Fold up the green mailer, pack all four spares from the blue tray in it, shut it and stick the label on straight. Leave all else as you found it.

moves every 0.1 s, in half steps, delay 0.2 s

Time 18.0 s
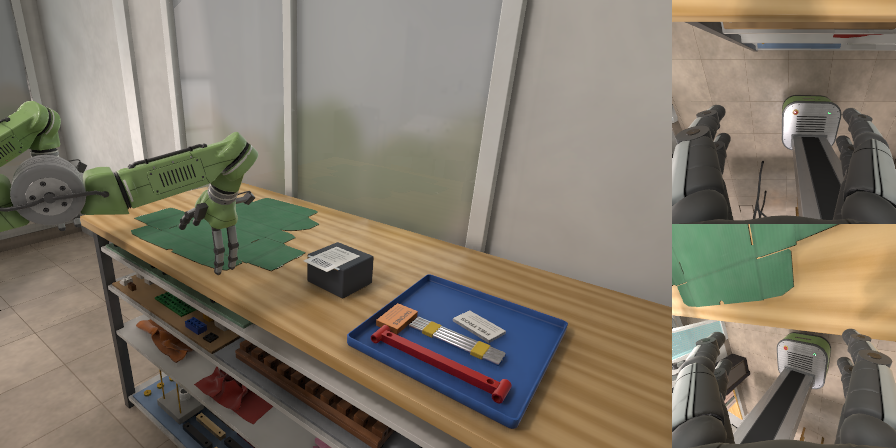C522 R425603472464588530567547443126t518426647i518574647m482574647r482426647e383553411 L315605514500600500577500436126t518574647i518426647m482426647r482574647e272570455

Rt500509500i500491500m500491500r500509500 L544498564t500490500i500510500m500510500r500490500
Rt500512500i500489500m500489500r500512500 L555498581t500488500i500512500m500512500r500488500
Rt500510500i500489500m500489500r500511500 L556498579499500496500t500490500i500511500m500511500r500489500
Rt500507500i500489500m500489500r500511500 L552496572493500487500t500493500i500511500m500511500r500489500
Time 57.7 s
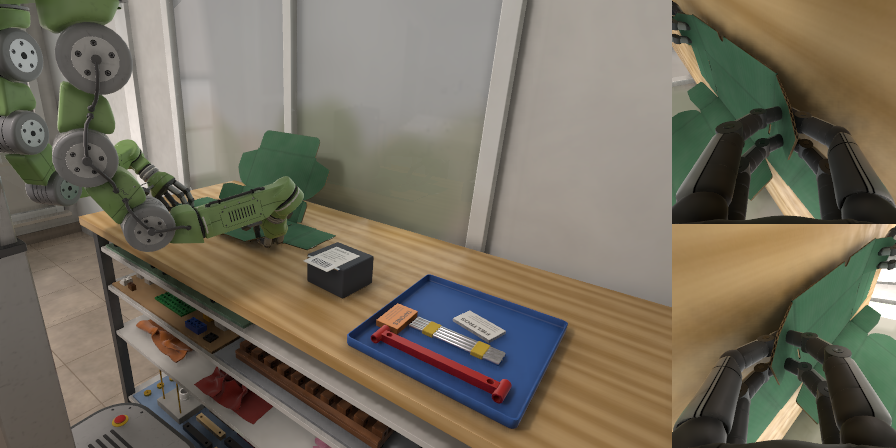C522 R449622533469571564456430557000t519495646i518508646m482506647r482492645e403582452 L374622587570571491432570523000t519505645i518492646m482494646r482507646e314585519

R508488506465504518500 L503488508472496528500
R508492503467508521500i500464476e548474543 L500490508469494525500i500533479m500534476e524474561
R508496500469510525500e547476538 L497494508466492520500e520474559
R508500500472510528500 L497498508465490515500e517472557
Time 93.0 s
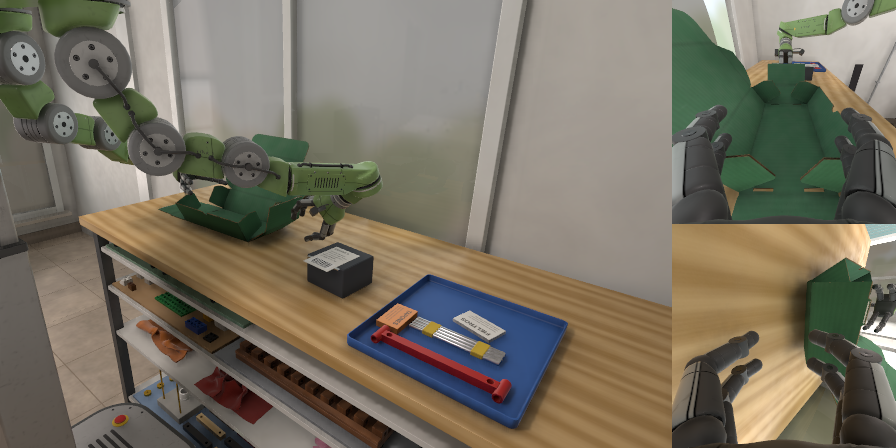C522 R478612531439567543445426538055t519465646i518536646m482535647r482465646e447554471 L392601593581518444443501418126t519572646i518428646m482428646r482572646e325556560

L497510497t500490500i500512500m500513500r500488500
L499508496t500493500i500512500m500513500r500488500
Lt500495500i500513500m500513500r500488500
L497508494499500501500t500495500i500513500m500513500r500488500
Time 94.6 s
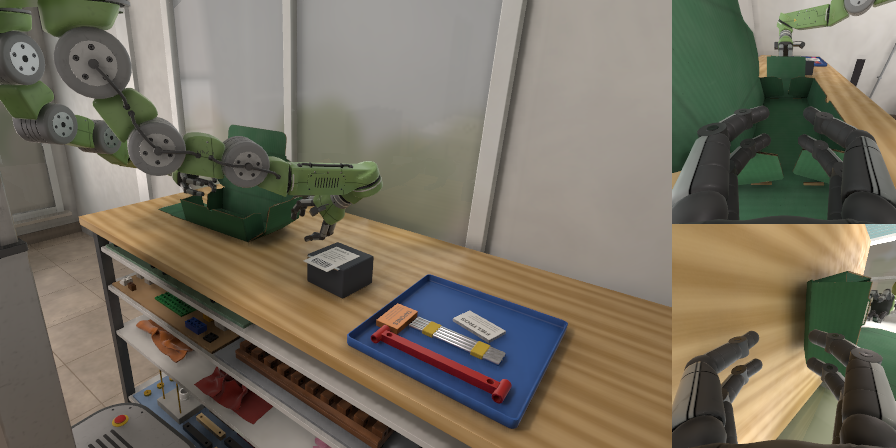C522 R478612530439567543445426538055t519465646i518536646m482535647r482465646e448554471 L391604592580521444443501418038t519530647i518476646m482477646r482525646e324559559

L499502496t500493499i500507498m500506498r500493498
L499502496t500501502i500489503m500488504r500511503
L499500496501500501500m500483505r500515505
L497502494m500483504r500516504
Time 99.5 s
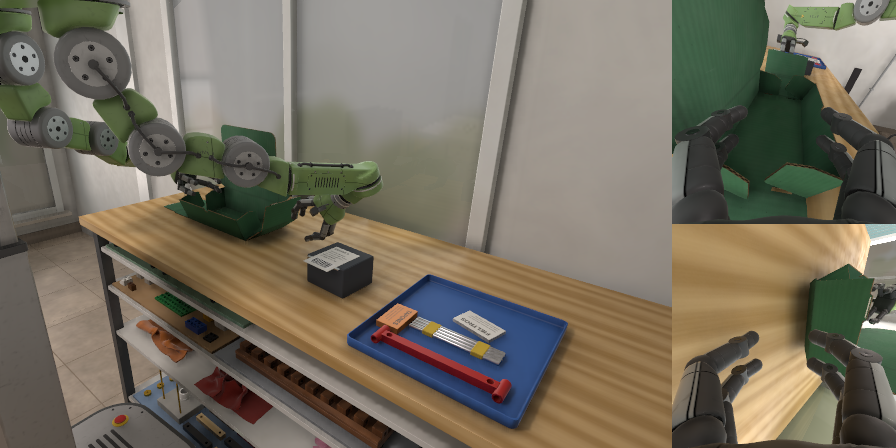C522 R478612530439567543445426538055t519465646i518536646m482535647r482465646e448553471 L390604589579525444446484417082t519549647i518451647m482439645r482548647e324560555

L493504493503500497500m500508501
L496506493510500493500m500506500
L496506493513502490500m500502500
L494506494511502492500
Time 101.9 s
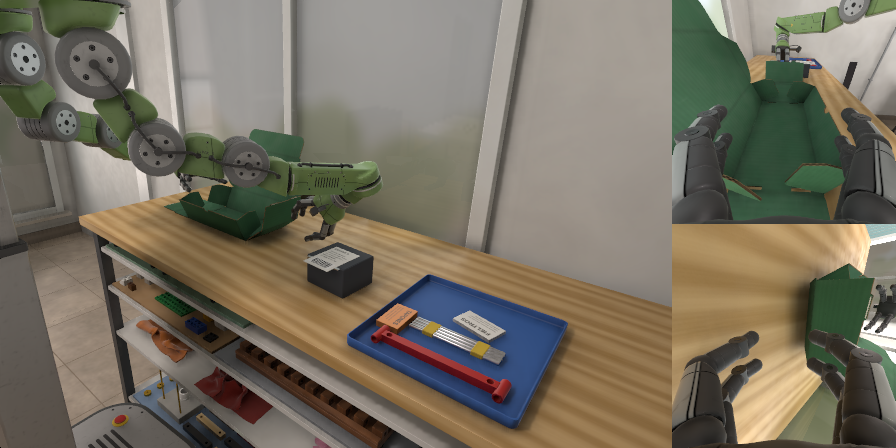C522 R478612531439567543445426538055t519465646i518536646m482535647r482465646e448554471 L391599595577521440439499421126t519572647i518428647m482428647r482572647e326553565

Re503496503 Le503500508
hold
hold
B500501499
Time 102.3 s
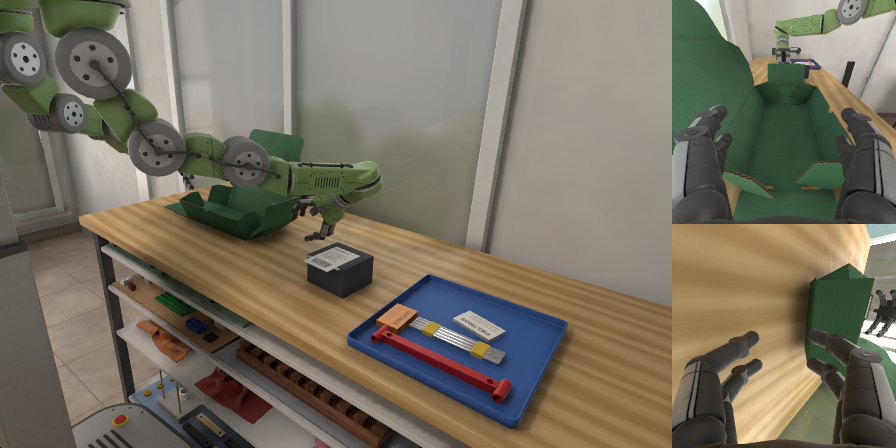C522 R478612531439567543445426538055t519465646i518536646m482535647r482465646e448553471 L392598598577521439438500422126t519572647i518428647m482428647r482572647e327552568

B500509494
B500521487
B500531481
B499529482
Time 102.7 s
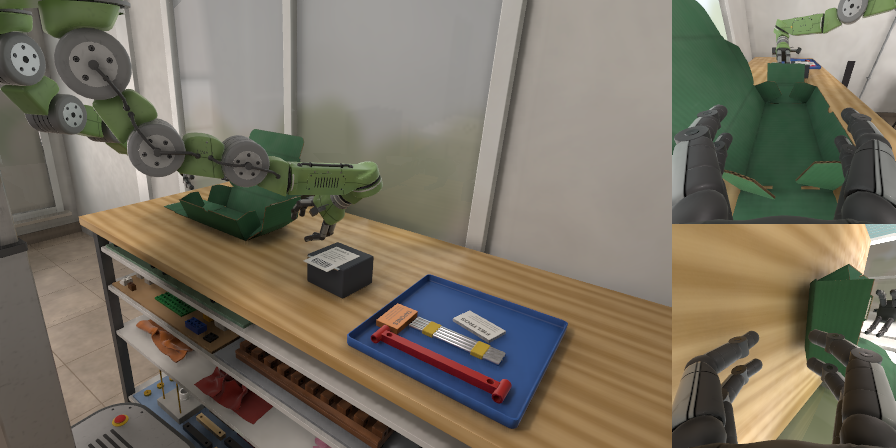C522 R478613530440567544446425539055t519465646i518536646m482535647r482465646e445553471 L392598598576521438437500422126t519572647i518428647m482428647r482572647e326552570

B499518489
hold
hold
hold
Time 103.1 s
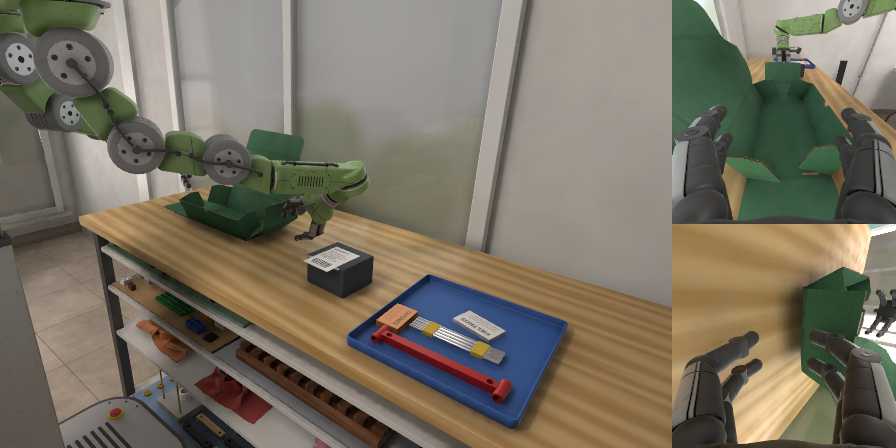C522 R470612531442568546447426541055t519465646i518536646m482535647r482465646e438553472 L388598603574520435434500425126t519572647i518428647m482428647r482572647e323552575

hold
L492498500
hold
hold
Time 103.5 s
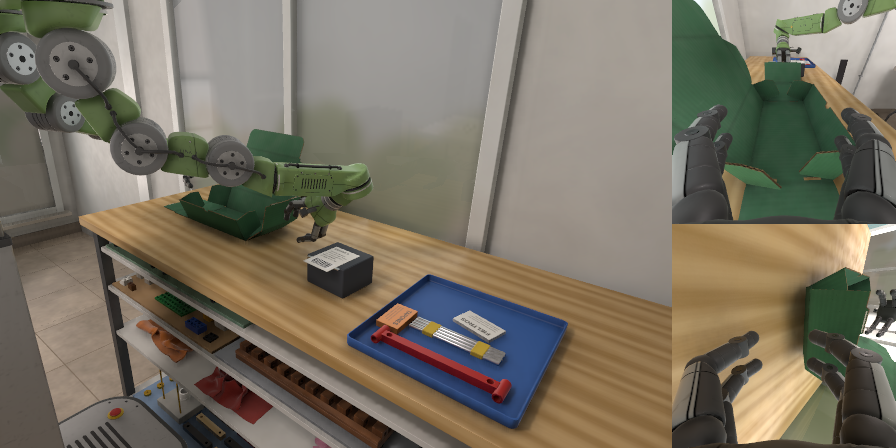C522 R473613529441567546448425541055t519465646i518536646m482535647r482465646e439553472 L391598601573521435434500425126t519572647i518428647m482428647r482572647e323552575

hold
hold
hold
R500498497
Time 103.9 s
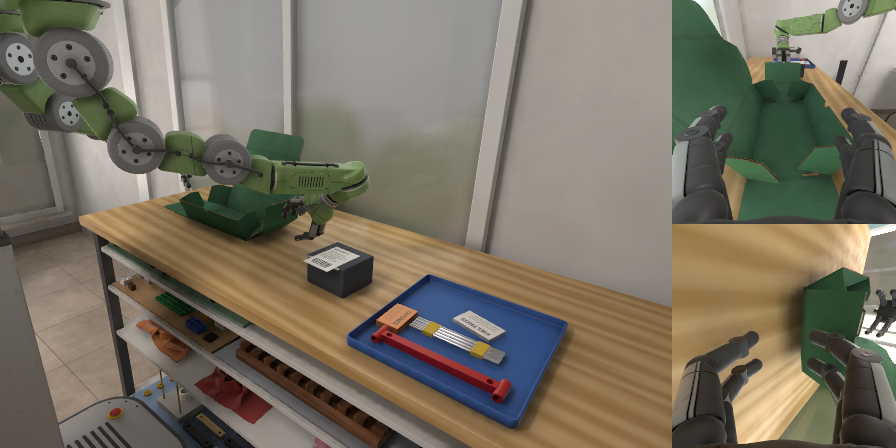C522 R471612530442567546447426541055t519465646i518536646m482535647r482465646e438553472 L389598602573520435434500425126t519572647i518428647m482428647r482572647e323552575

Re501504501 L497496497e500504500
Re501510501 Le500514497
Re501512501 Le500518497
Re501508501 Le500512500
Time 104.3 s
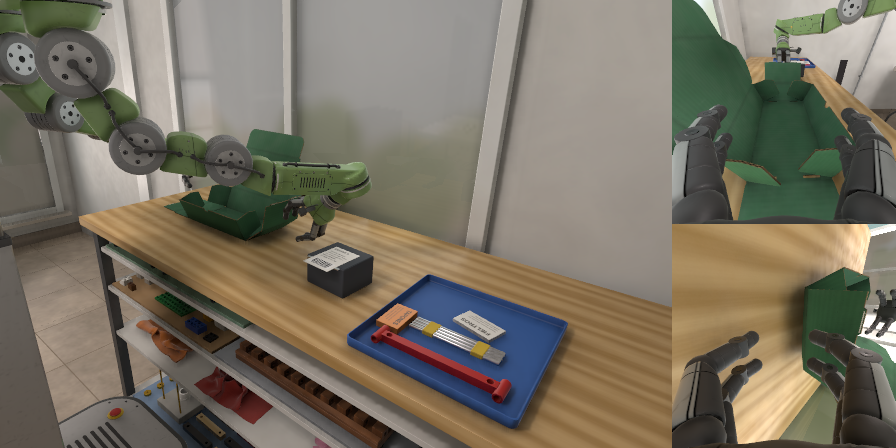C522 R472612530442567546447426541055t519465646i518536646m482535647r482465646e439553472 L390598601573521435434500425126t519572647i518428647m482428647r482572647e323553574

Le500512497
L499498496
hold
hold
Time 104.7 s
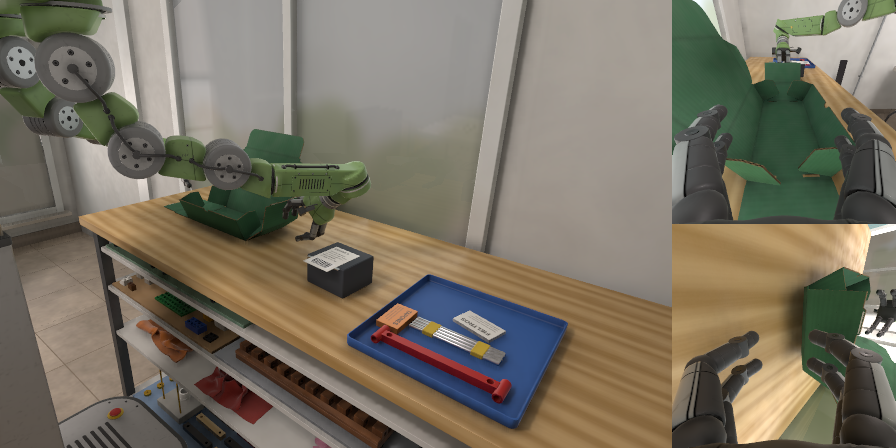C522 R472612530442567546447426541055t519465646i518536646m482535647r482465646e438556472 L389598602573521435434500425126t519572647i518428647m482428647r482572647e322556573

hold
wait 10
L506502489496496496500
L513506482492492489500
L513512479490492487500
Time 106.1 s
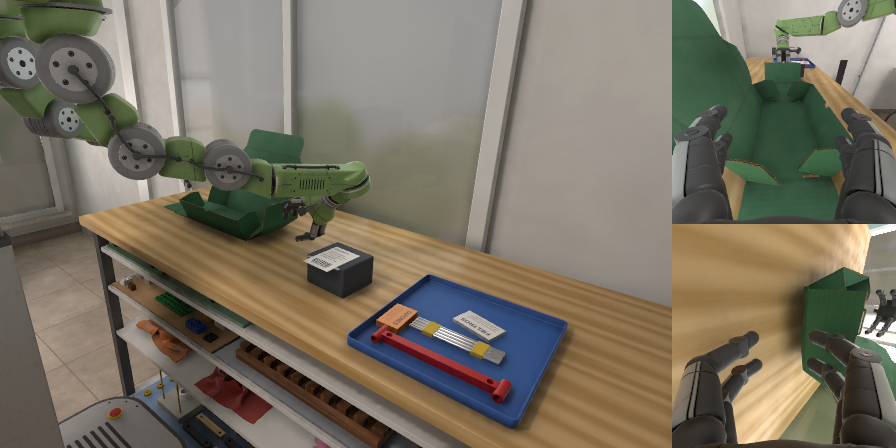C522 R472612530442567546447426541055t519465646i518536646m482535647r482465646e438556472 L389598601574520436434500425126t519572647i518428647m482428647r482572647e322557572

L507516484490494487500
L501522490
L500522497497500497500
L499514499
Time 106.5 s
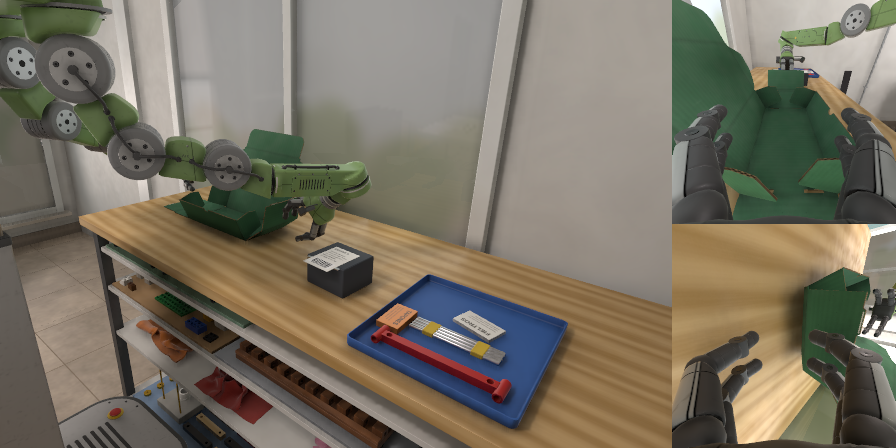C522 R472612530442567546447426541055t519465646i518536646m482535647r482465646e438556472 L392600598578511438437500422126t519572647i518428647m482428647r482572647e322561570

hold
L496504493
L496502493501500499500
hold
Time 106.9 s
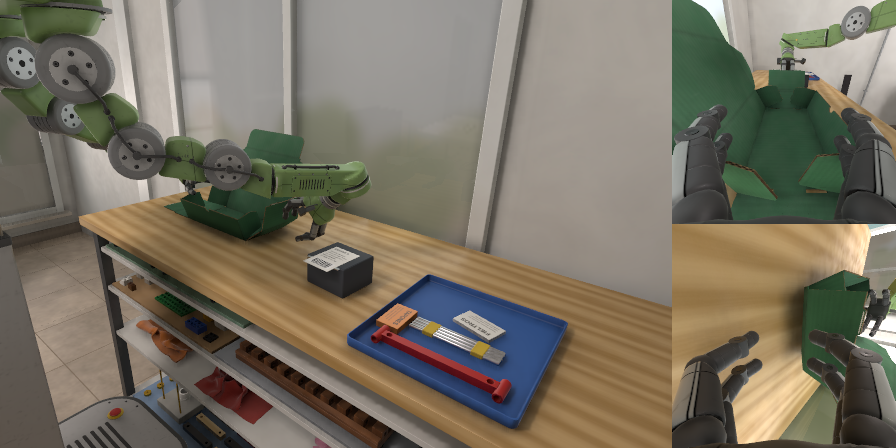C522 R472612530442567546447426541055t519465646i518536646m482535647r482465646e438556472 L392603599578509438438499422126t519572647i518428647m482428647r482571647e323559573

Lr500502499
L496504496t500497500i500502500m500502500r500499500
L496508493t500491500i500508500m500508500r500493500
L496510493t500488500i500511500m500511500r500489500
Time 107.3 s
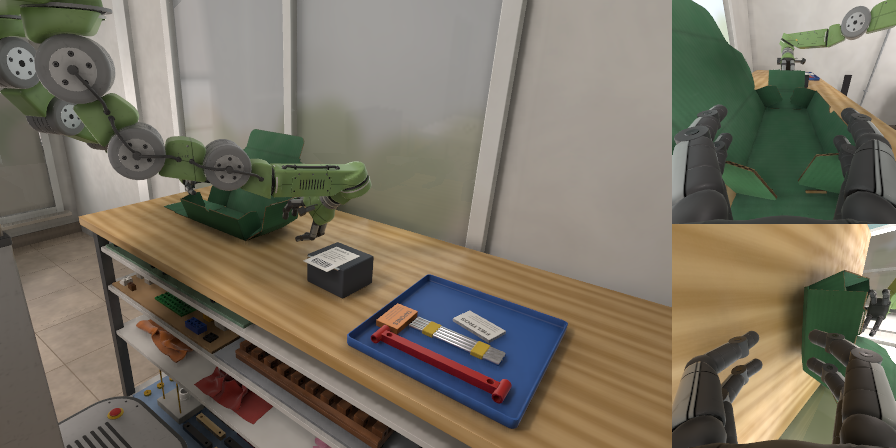C522 R472612530442567546447426541055t519465646i518536646m482535647r482465646e438556472 L392603598578508438438499422126t519571647i518429647m482429647r482570647e323560573

L496510493t500490500i500511500m500511500r500490499
L496510493t500493500i500510500m500511500r500491499
L494510492t500495500i500510500m500511500r500491499
Lt500496500i500511500m500511500r500490500
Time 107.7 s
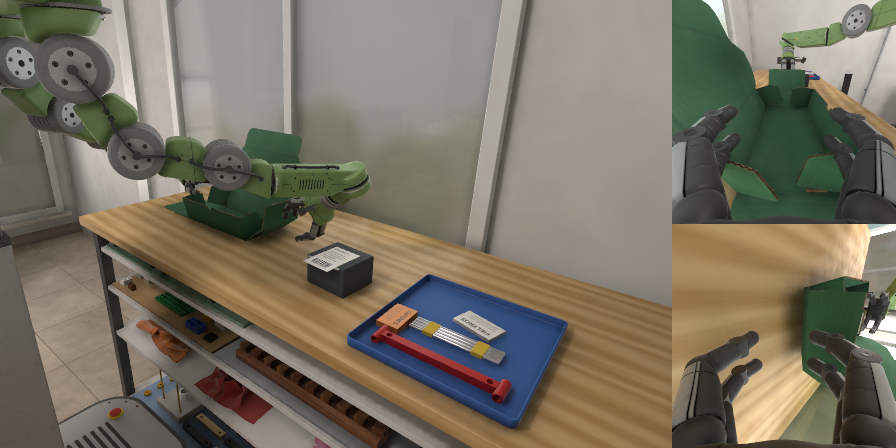C522 R472612530442567546447426541055t519465646i518536646m482535647r482465646e438556472 L392604599578509438438500422100t519558647i518442647m482441647r482555647e323559574

Lt500494500i500511500m500512500r500489500
L496508490t500493500i500511500m500512500r500488500
L496508490t500492500i500511500m500512500r500496500
L496508490t500492500i500504500m500505500r500495500
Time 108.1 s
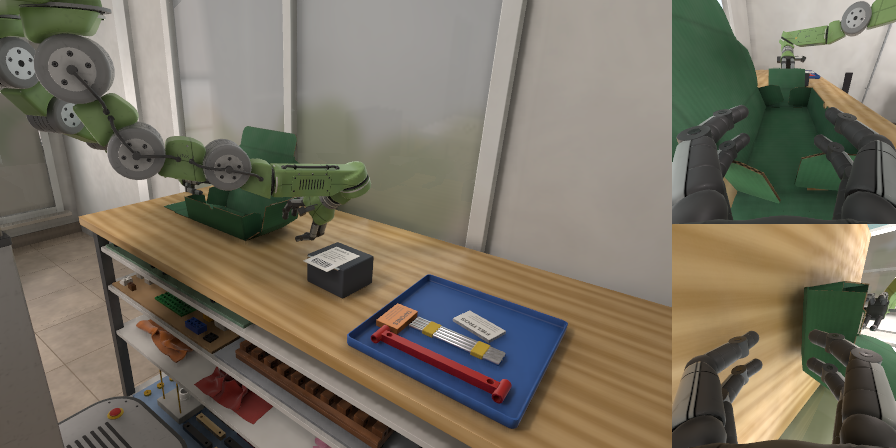C522 R472612530442567546447426541055t519465646i518536646m482535647r482465646e438556472 L392604598578509438438501422083t519552647i518454647m482452647r482544647e323560573

Lt500491500i500505500m500505500
L496508493t500491500m500503500
L496508493t500500499i500507499m500507500r500494499
L496508490t500497499i500511498m500511499r500489498
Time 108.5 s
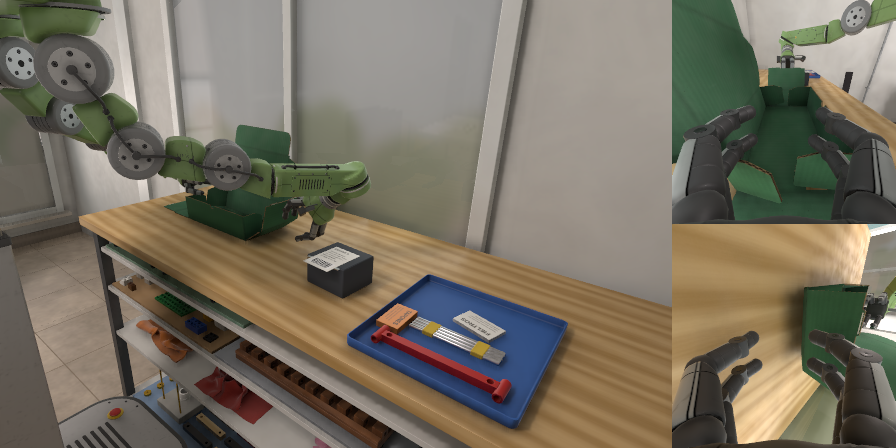C522 R472612530442567546447426541055t519465646i518536646m482535647r482465646e438556472 L392604598578509438438502422064t519541647i518461647m482461646r482538647e323560573

L496508490t500498500i500499500m500499500r500501500
L497508492
L497508492m500491501r500507501
Lm500492501r500506501
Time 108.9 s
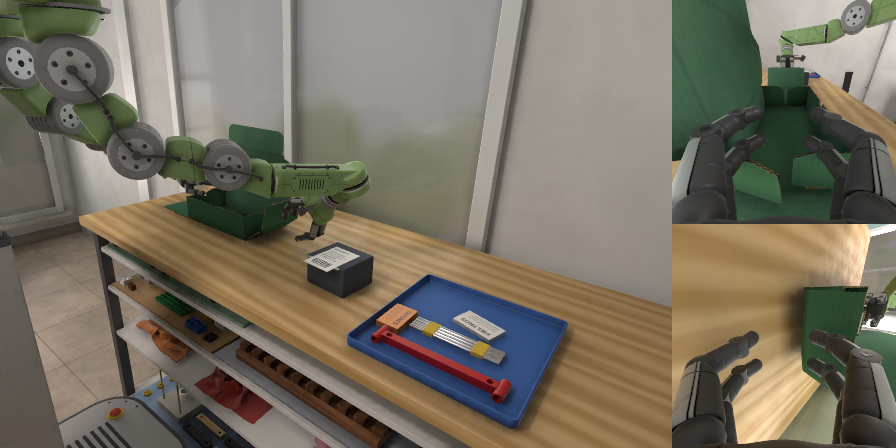C522 R472612530442567546447426541055t519465646i518536646m482535647r482465646e438556472 L392605598578509438438502422056t519537647i518465647m482468646r482533646e323560573

L496510490r500506500
Lm500494500
L496512490
Lr500505500
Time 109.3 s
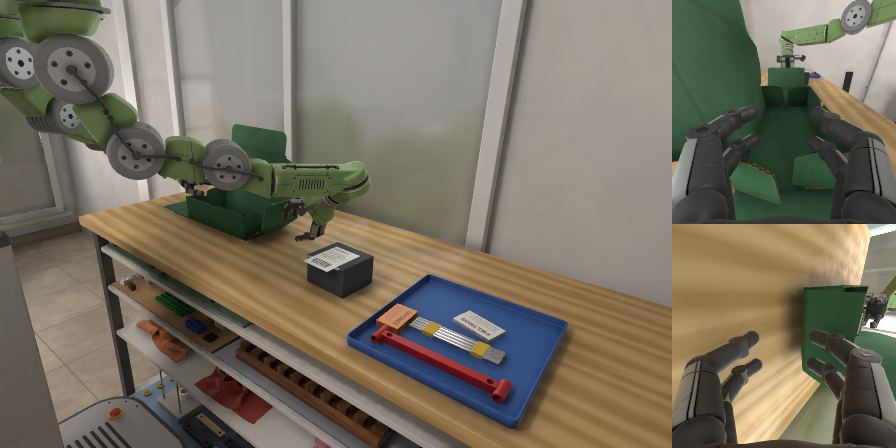C522 R472612530442567546447426541055t519465646i518536646m482535647r482465646e438556472 L392605598578509438438502422058t519537647i518463647m482463647r482536647e323561573

L494514489m500497500r500505500
Lm500498500
L494516489
Lm500499500r500506500
